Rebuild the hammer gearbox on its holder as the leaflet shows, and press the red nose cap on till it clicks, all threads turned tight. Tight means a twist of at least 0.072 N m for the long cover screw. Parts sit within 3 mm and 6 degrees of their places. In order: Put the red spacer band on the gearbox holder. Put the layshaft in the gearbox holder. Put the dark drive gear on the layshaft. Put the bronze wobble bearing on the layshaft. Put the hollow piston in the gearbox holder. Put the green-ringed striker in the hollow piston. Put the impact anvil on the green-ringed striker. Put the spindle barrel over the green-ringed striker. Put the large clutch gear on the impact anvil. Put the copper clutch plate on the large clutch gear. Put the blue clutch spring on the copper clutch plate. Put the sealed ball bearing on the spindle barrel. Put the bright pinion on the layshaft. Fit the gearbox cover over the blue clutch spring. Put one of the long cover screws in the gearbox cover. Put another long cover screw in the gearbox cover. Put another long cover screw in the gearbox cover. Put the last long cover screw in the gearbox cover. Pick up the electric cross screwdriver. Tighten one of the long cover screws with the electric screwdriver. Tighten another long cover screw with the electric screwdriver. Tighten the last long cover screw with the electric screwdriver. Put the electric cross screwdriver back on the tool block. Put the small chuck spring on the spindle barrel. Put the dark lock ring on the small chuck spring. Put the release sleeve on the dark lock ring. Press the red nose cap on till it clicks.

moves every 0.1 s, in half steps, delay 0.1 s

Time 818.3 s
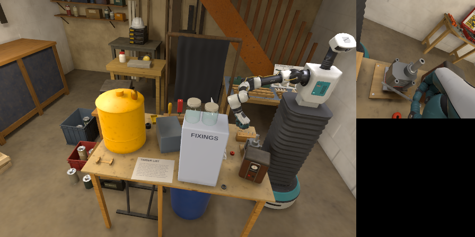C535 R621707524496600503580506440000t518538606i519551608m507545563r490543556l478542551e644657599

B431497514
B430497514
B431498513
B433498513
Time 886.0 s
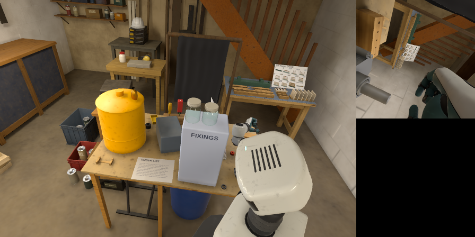C535 R645696511596529505495500600008t518531607i518564608m506544574r490540566l479539559e619667407

R463470539494486534500
R453468538499484533500
R450464537502482534500
R450462537502482534500
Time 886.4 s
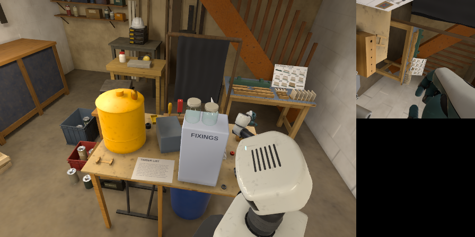C535 R640691520586549512485503599008t518531607i518564608m506544574r490540566l479539559e616661411

R451456534505480532500
R448452533508480533500
R447450532508478530500
R446456527507478531500
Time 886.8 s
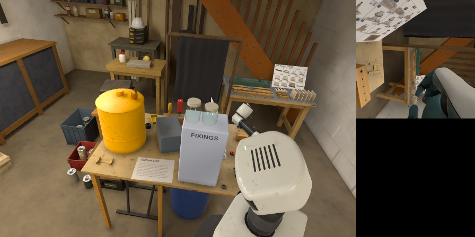C535 R629683529570567524472495596008t518531607i518564608m506544574r490540566l479539559e613657415

R442462523507478531500
R440468520507478531500
R435474516507478531500
R433478512508478530500
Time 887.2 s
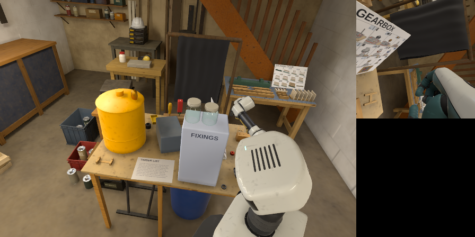C535 R616676536549579537459483590008t518531607i518564608m506544574r490540566l479539559e609655417

R428478508508478530500
R427476506507478531500
R424472506507478531500
R421468505510478532500
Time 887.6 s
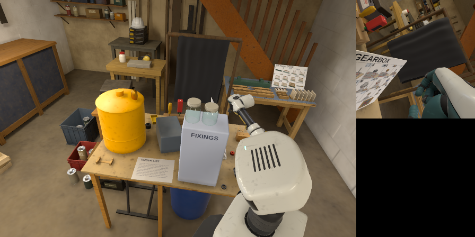C535 R601673539524585547451469582008t518531607i518564608m506544574r490540566l479539559e607654419

R425464503511480531500
R427458502511480531500
R426450500513480530500
R426446497513480530500
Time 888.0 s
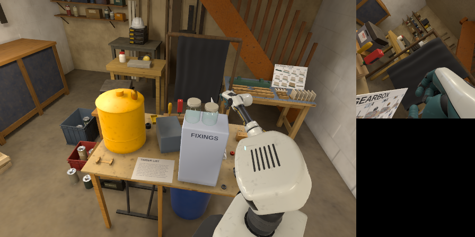C535 R584666541498584554448453571008t518531607i518564608m506544574r490540566l479539559e604654420

R435446497514484527500
R449456496511488522500
R466470494506492515500
R485484495
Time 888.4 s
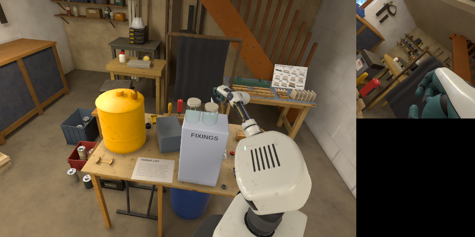C535 R570656542476577560451438561008t518531607i518564608m506544574r490540566l479539559e600653422

hold
hold
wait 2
R499498494
R499498491
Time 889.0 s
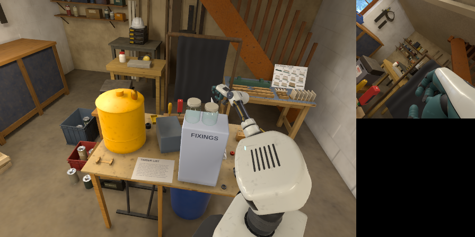C535 R568654542473575560452435559008t518531607i518564608m506544574r490540566l479539559e599653422

hold
R500496493
hold
hold
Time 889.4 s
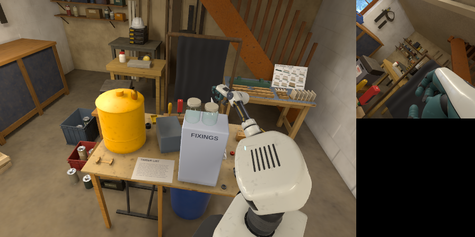C535 R568654542473575560452435559008t518531607i518564608m506544574r490540566l479539559e600653422

Rt500499501i500501502m500500501
Rt500493509i499509511m499501512r500499505l500499501
Rt501480517i498524517m498510532r499502527l501497513
Rt499467515i501535512m497538546r497527550l499509537
Rt498468507i503527504m498559536r496561548l495541546
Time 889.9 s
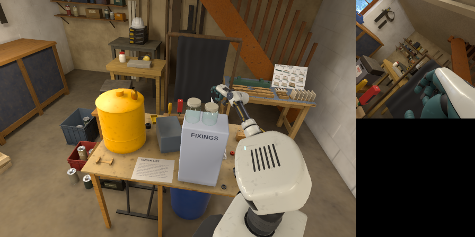C535 R568654542473575560452435559033t518517620i516582624m505548598r490539584l480536568e600653422

Rt498479500i505516499m500551517r499559526l492567526
Rt498489499i503507499m501524502r500534505l492554504
Rt499495499m501509499r501515498l498525494
Rr500508499l500507496
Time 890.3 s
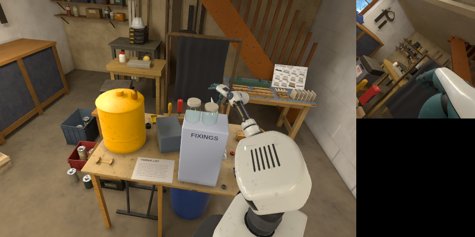C535 R568654542473575560452435559096t515489623i521606624m504603625r488600623l471600604e600653422

Rm500503500
hold
B499499500
B498499501
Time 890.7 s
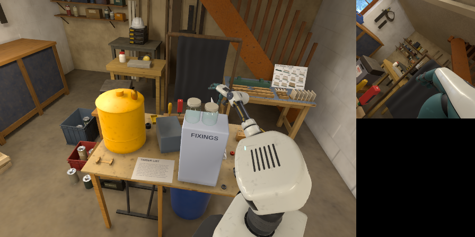C535 R568654542473575560452435559096t515488623i521606624m504606625r488607622l472601604e600653422

B496498503
B494496504
B492495505
B491494505
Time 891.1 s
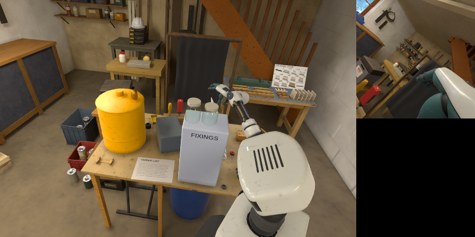C535 R568654542472575560451435559096t515488623i521606624m504606625r488607622l472601604e601653422

B490493506
B488492507
B486491509
B485490510
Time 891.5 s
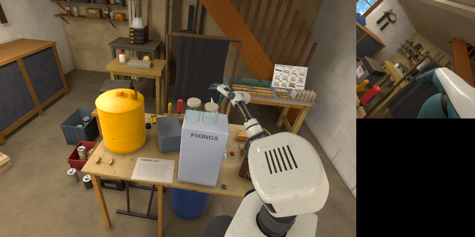C535 R569655542471575559450435558096t515488623i521606624m504606625r488607622l472601604e604653422

B484489510
B482488511
B481488512
B479487513
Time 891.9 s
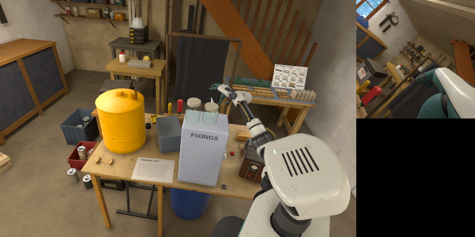C535 R570655542469575558448435556096t515488623i521606624m504606625r488607622l472601604e609653423

B478485514
B477484515
B475483515
B473483516
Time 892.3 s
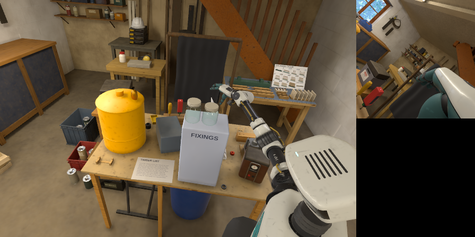C535 R572655541467575557446435554096t515488623i521606624m504606625r488607622l472601604e615653425

B473482517
B472481518
B470480519
B469480520
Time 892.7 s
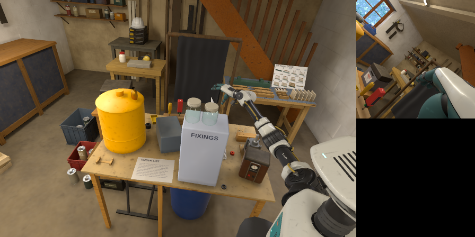C535 R574654541464575555443435551096t515488623i521606624m504606625r488607622l472601604e623653427

R501496495 B468479520
B467478520
B467477521
B466476522
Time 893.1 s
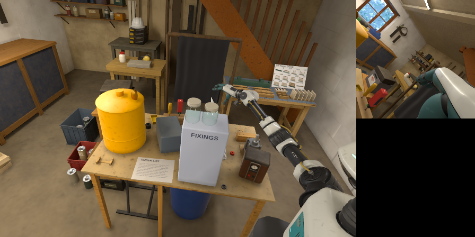C535 R576654541461575553440435547096t515488623i521606624m504606625r488607622l472601604e632653430

B465476522
B464476523
B463475524
B462474524
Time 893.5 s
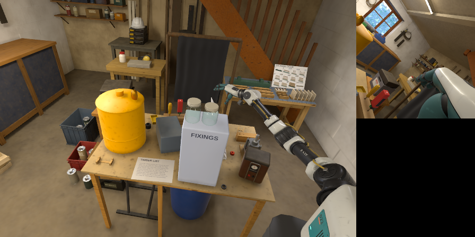C535 R579655541457575550437435543096t515488623i521606624m504606625r488607622l472601604e642653434

B461474524
B461474524
B461474525
B460473525
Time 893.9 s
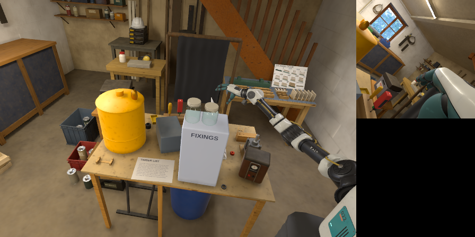C535 R582654541454575547434435538096t515488623i521606624m504606625r488607622l472601604e653653439

B459472526
B459472526
B459472526
B459472526
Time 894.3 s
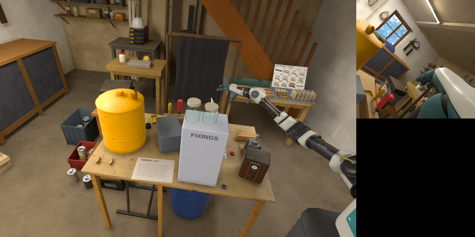C535 R585655542450575543431435533096t515488623i521606624m504606625r488607622l472601604e663653445

B459472526
B458472526
B459472526
B459472526
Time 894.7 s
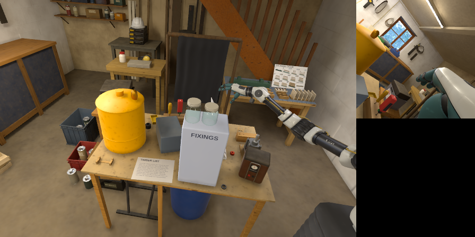C535 R588654543447575539429435528096t515488623i521606624m504606625r488607622l472601604e674653453

B459472526
B458472526
B459473526
B459472526
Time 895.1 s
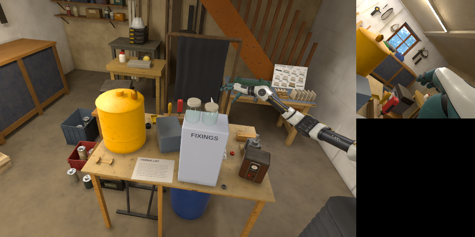C535 R591655544444575535427435522096t515488623i521606624m504606625r488607622l472601604e684653461

B460473525
B460473525
B461473525
B461473525
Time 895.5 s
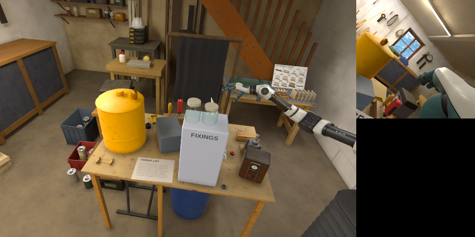C535 R594654545441575530425435516096t515488623i521606624m504606625r488607622l472601604e692653469

B461474525
B462474524
B463475523
B464476523
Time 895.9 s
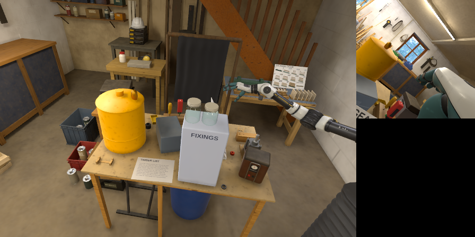C535 R596654546439575526425435511096t515488623i521606624m504606625r488607622l472601604e700653478

B464476523
B465476522
B466477521
B467478520
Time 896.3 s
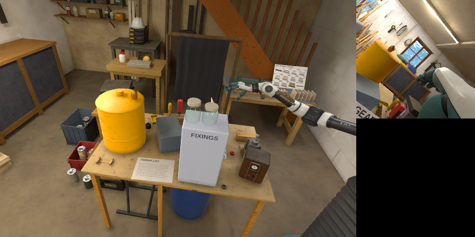C535 R598654547438575522424435506096t515488623i521606624m504606625r488607622l472601604e707653487

B468479520
B470480520
B471480519
B471481518
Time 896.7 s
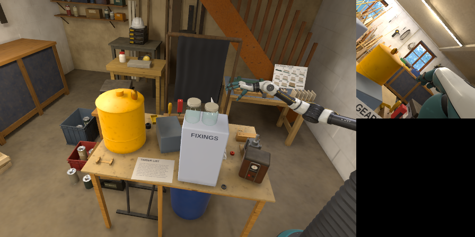C535 R600654549436575518424435501096t515488623i521606624m504606625r488607622l472601604e712653495

B472482517
B473482517
B475483515
B476484515
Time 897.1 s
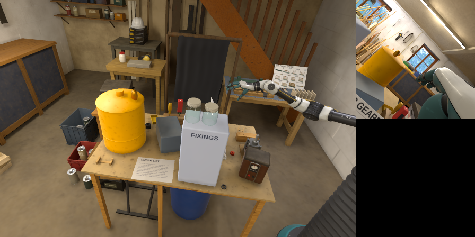C535 R602654550436575515424435497096t515488623i521606624m504606625r488607622l472601604e717653502

B478485514
B480486513
B480487512
B482489512
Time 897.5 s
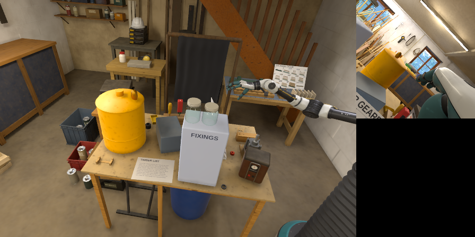C535 R603654551435575512424435494096t515488623i521606624m504606625r488607622l472601604e720653508

B483489511
B484490510
B486491508
B488492507
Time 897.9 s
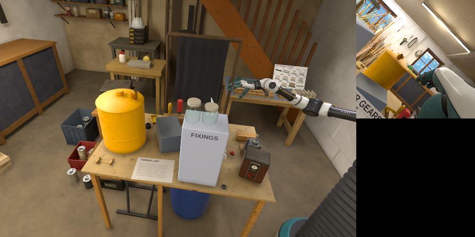C535 R604654552435575510424435492096t515488623i521606624m504606625r488607622l472601604e722653513

B490493507
B491494506
B492495505
B494496504
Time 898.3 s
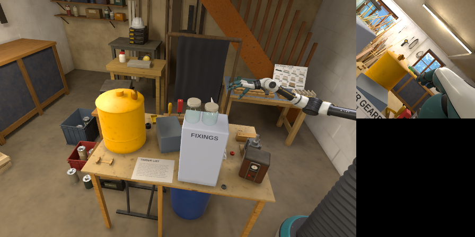C535 R605654553435575509424435490096t515488623i521606624m504606625r488607622l472601604e724653516

B496497503
B497498501
hold
hold
